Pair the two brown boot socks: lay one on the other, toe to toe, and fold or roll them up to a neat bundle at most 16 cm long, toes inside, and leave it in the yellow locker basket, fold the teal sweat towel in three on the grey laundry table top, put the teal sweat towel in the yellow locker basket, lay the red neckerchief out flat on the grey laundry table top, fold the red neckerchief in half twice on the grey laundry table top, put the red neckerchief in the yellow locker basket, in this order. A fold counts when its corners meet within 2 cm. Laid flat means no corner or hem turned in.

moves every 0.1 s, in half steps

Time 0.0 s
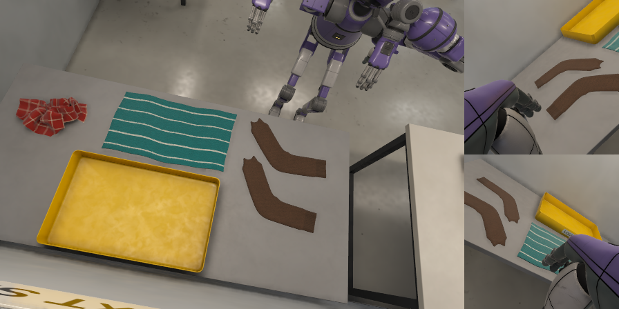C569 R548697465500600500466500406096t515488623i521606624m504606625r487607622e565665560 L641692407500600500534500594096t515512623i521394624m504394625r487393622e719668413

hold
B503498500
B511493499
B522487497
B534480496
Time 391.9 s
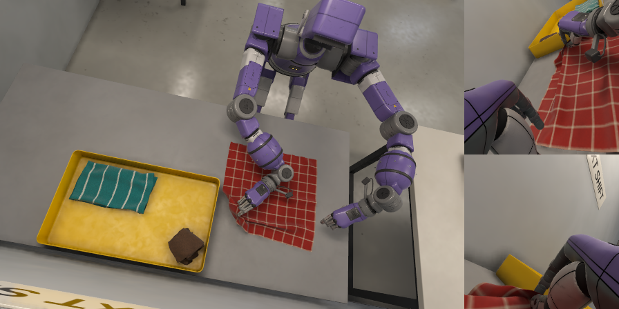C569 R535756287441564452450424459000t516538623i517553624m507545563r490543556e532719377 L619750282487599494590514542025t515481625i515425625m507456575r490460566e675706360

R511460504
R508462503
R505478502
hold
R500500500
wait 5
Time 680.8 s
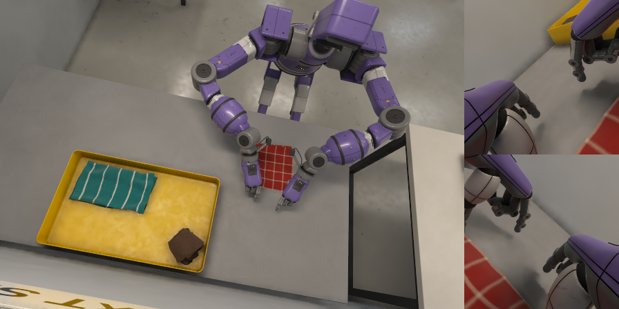C569 R548763315504598481517481403057t515497624i515596625m506543574r490540566e496715406 L579764304491598484548518586056t515501625i515404625m507456574r490459566e662695358

L511516504
L511518504
Lt498503499
Lt498505499
L506518499t498507499
hold
Lt498508498
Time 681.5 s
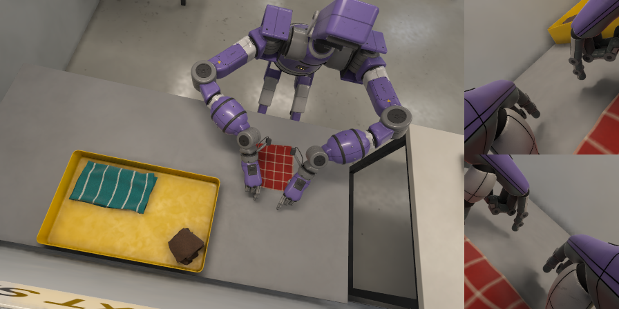C569 R548763315504598481517481403057t515497624i515596625m506543574r490540566e496715406 L580763304491598484548518586054t515499625i515404625m507456574r490459566e663695358

Lt498508498
Lt498508498
hold
Lt498507499
L504518500496500502500
hold
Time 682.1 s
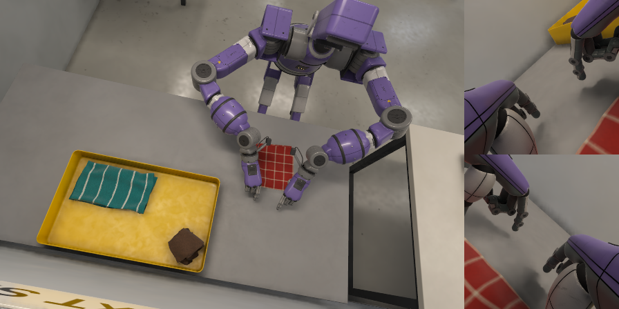C569 R548763315504598481517481403057t515497624i515596625m506543574r490540566e496715406 L580763304491598483548519585058t514503624i515404625m507456574r490459566e663695358

Rt499499500
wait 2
L504504500497500499500t500505498
L504490500
L504476498t500503499
L499468498t500498501
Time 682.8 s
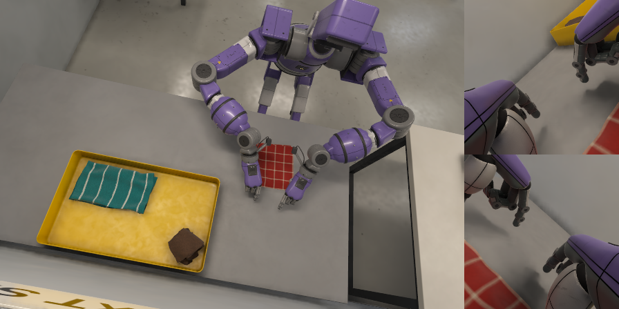C569 R548763314504598481517481403058t515497624i515596625m506543574r490540566e496715406 L581760304491598483548519585063t514508623i515404625m507456574r490460566e664694358

L498478501t501495501e501484502
L500492500e499488503
hold
L499500498
hold
R498504501 L500496504
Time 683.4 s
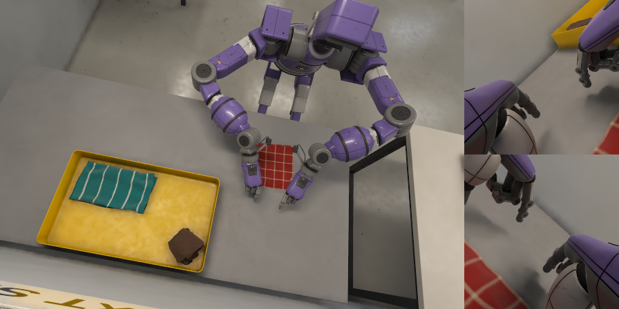C569 R548763314504598481517481403058t515497624i515596625m506543574r490540566e496715406 L581758305491598482548520585058t515503624i515404625m507456574r490459566e664692359

R498494501 L505486520504502498500
R498482501 L513470538507502496500
R498462501 L520450562511502495500
R500452509500500500500t500501500 L524440578512502494500e534442523
R506450533505500502500 L525446586512504494500e535446525
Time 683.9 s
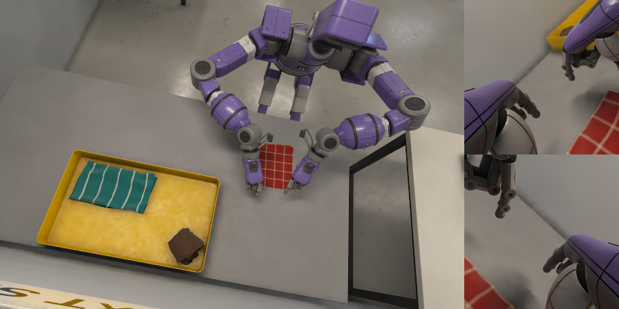C569 R548756316503598481517481403058t515497624i515596625m506543574r490540566e495713407 L585747319494599490551512585058t515503624i515404625m507456574r490459566e671683362

R509458563510502502500 L526464583512504494500e531460522
R513464588513504503500 L525482575511502495500e527474518
R517472604517504503500 L523496567509502495500e522486513
R517476608518504504500 L521500563509502495500e522498509
R516476602517504503500 L519500560509502495500e522508504
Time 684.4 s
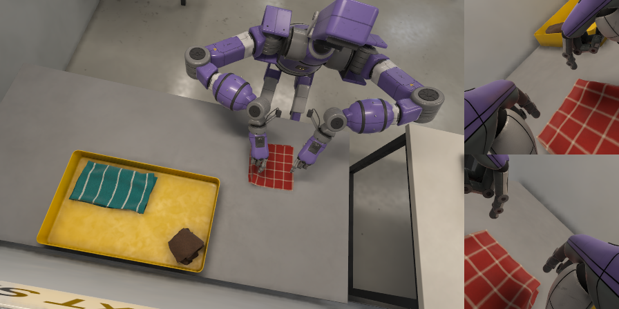C569 R552747341500600493514493401057t515498624i515596625m506543574r490540566e490707415 L591744338498600498553503585058t515503624i515404625m507456574r490460566e678677366

R514484580514504502500 L515502546507500496500e516512501
R510490555512502501500 L511502530
R504496525
hold
hold
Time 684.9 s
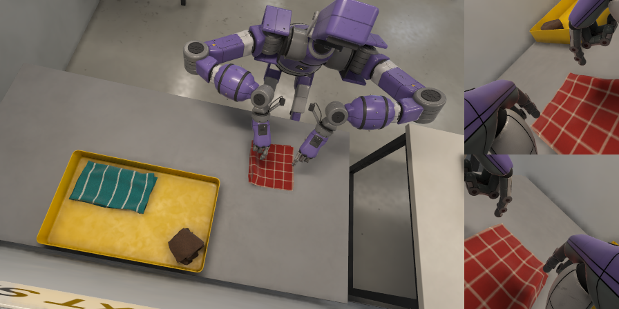C569 R554745351500600499513499401057t515498624i515596625m506543574r490540566e488704419 L593744344499600500553500585058t515503624i515404625m507456574r490460566e681679367

L500500500
R494498501 L499500503502504499500
R475494499 L497504508500516500500
R452488498 L493508517500530500500
R427482497 L490510525499544498500
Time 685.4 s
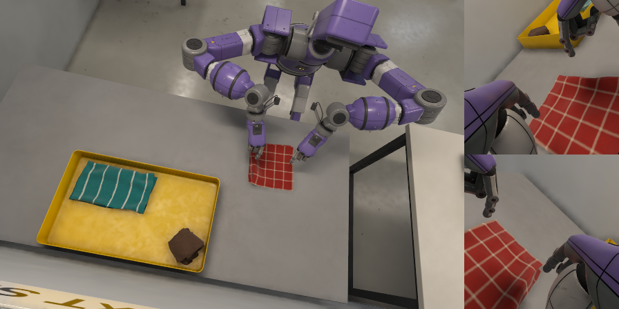C569 R546743351500600500513500401057t515498624i515596625m506543574r490540566e486704423 L592745346500600500565500576058t515503624i515404625m507456574r490459566e683680367

R415478496 L485514532501556497500e512510501
R429482498 L475522539502560499500e500512496
R452488498503500501500 L466530544501562502500e490518489
R474494497 L462534544501562502500
R486496498500502500500 L461534542500558500500
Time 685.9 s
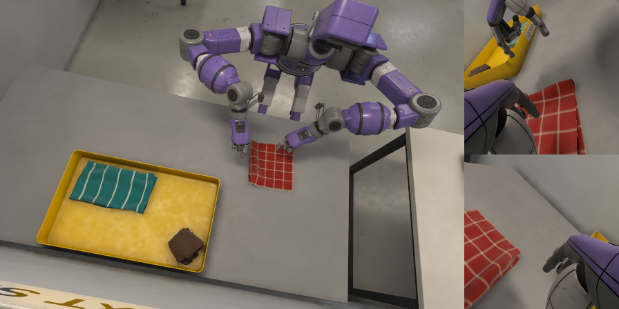C569 R532740350500600501513501401057t515498624i515596625m506543574r490540566e483704433 L585752357501600500596499529058t515503624i515404625m507456574r490459566e681684365

R491498500 L467528537500546500500
R494498501500500500500 L479518524501530502500
L488508513501516502500
hold
L500500500
hold
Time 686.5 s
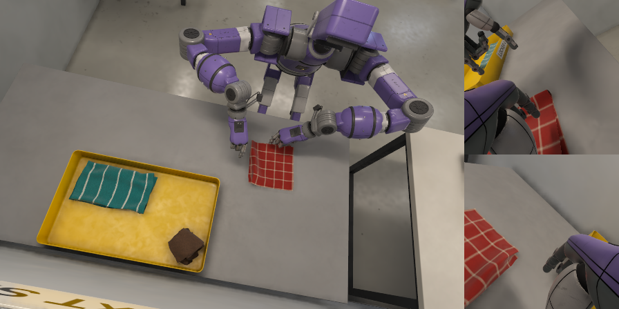C569 R531739350500600500512500401057t515498624i515596625m506543574r490540566e483704434 L580755362500600500599500510058t515503624i515404625m507456574r490459566e677688362

L500506500
L500522500
L497536499501498497500e486508494
L497546499
L498544501
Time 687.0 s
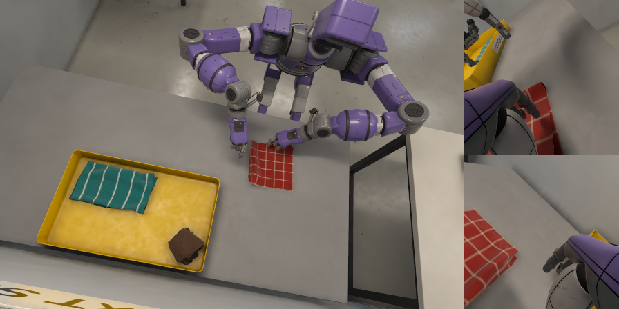C569 R531739350500600500512500401057t515498624i515596625m506543574r490540566e483704434 L580763362502600501599498511058t515503624i515404625m507456574r490459566e675690361

L500534500
L500520500
L500508500
R500502500
hold
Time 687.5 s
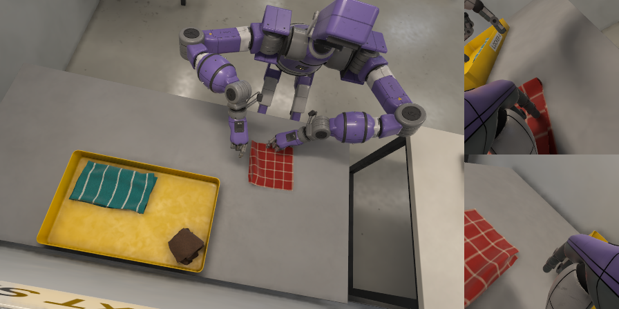C569 R532739350500600500512500401057t515498624i515596625m506543574r490540566e483704434 L580766362500600500599500511058t515503624i515404625m507456574r490460566e674693360

hold
Li500500501
hold
L502508499
hold
L502508499
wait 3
L502508499501500497500i501500499
hold
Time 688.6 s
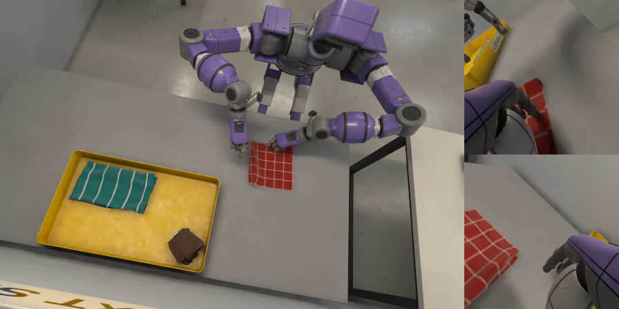C569 R532739351500600500512500401057t515498624i515596625m506543574r490540566e483704434 L580766362499600500599501511058t515503624i515404626m507456574r490459566e675694360

L502506499
hold
L500506500499500498500t500500501
Li500501501
Lt499500501
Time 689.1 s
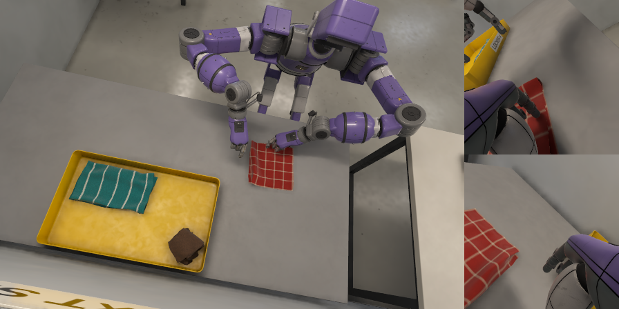C569 R532739351500600500512500401057t515498624i515596625m506543574r490540566e483704434 L580766362500600500599500511058t515503625i515404625m507456574r490459566e675694360

L503506501
Lt499504500i500496500
Lt499505499i500495500
L502506499t500505499i500495499
Lt500504499
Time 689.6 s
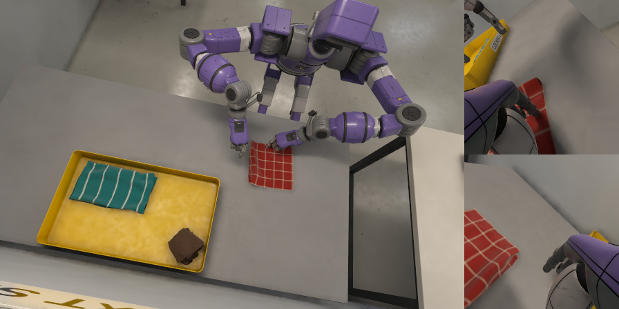C569 R532739351500600500512500401057t515498624i515596625m506543574r490540566e483704434 L580766362500600500599500511063t515507625i515400625m507456574r490459566e675693360

Li500497499
hold
hold
Li501499500
Lt501501499
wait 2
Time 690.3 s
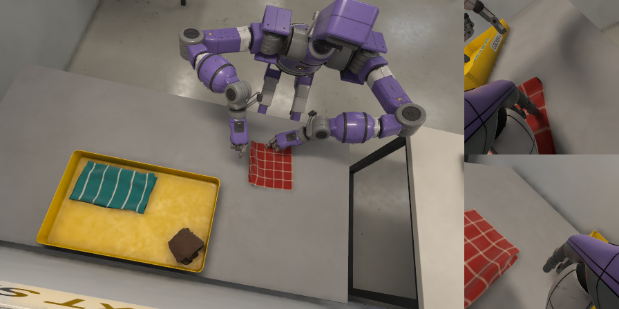C569 R532739350500600500512500401057t515498624i515596625m506543574r490540566e483704434 L580766362500600500599500511065t515508624i515398625m507456574r490459566e675693360

L501506502
Li500501500
hold
Lt500500501
R503500501 L502492499t500499501i500502501
R509502500 L502470499i500503501
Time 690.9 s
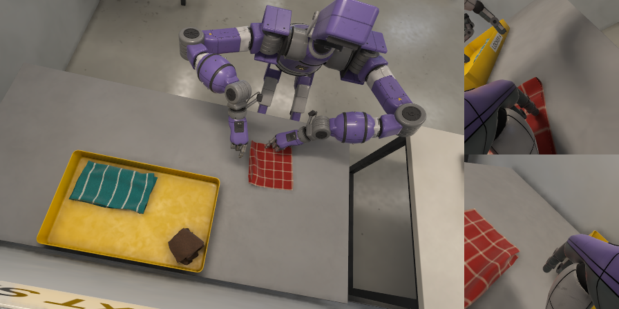C569 R532739351500600501512501401057t515498624i515596625m506543574r490540566e483704434 L580766362500600500599500511066t515508624i515399625m507456574r490459566e675693360

R518504500 L507446492502490499500
R525506501 L520432478500470500500t500499500i500501500
R530506501498500501500 L532436466499452498500i500498500e533456521
R531506500 L539450458501442497500e529460521
R534508501e505494479 L539462458502438499500e521468519
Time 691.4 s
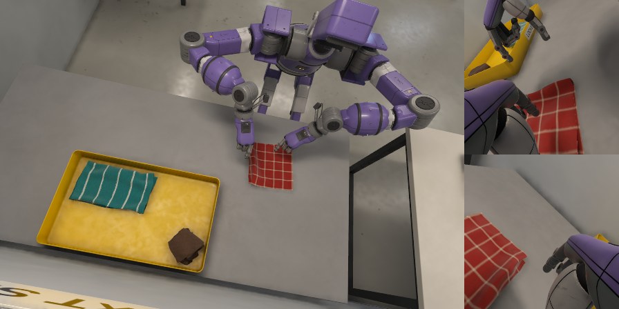C569 R537741351500600500512500401057t515498624i515596625m506543574r490540566e484704430 L585752356501600500593499536064t515507624i515400625m507456574r490459566e681684365

R537508502 L533470463500440500500
R547508503 L524476468499440498500
R558510504 L515482472499438498500
R555510503 L508490480499446498500
R544508502 L503494487497458499500e471480497
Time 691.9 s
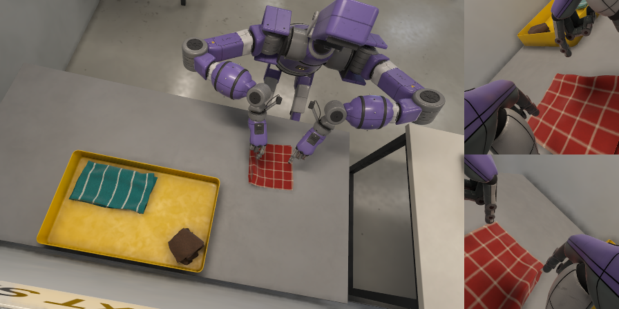C569 R551743351500600500512500401057t515498624i515596625m506543574r490540566e487704421 L592745347501600501557499582064t515507624i515399625m507456574r490459566e680679366

R526506503 L501496493497476499500
R512502501 L499498498500490500500
hold
hold
L500500500
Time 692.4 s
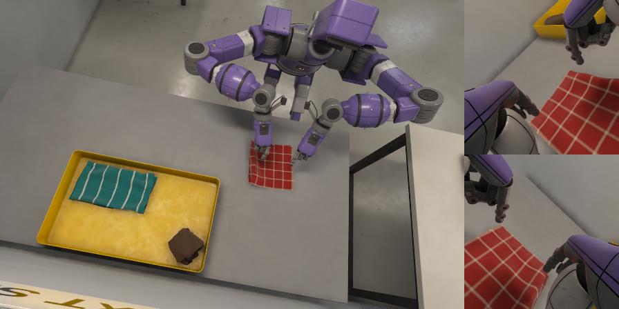C569 R554744351500600500512500401057t515498624i515596625m506543574r490540566e489704418 L592744346501600501547499588064t515507624i515399625m507456574r490459566e677677366

R500510500 L496510500500498500500t500497500i500504500
R503526496502500499500 L488526499500492500500t500493502i500507502
R504550491502498499500 L479548499500486500500t500498500i500501500
R504574487502498499500 L470572497502478499500t500496501i500504501
R504582487502498499500e504528491 L468580498502478499500t500488501i500513501m500500498r500500498e435540473
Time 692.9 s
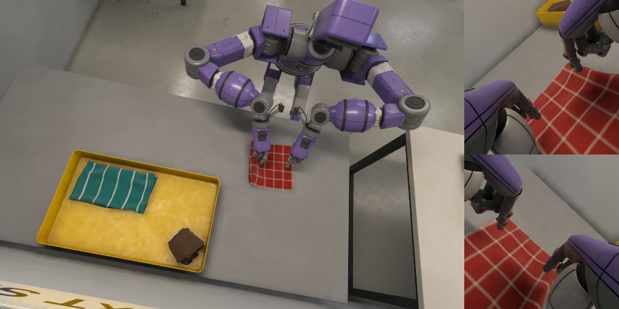C569 R555756349500600501513501401057t515498624i515596625m506543574r490540566e489708417 L587756346501600502536498593054t515501625i515409628m507456574r490460566e669682362

R503572492 L478570500500486500500t501478501i501520501m500500497r500500497e451534482
R503552496 L489550501498492501500t501478500i501517499m500500497
R502532499500500500500 L498530501i501509498m500500497r500500497
R500518500 L500518500t499503498i499494496m500500503r500500503
Lt499512498i499484497
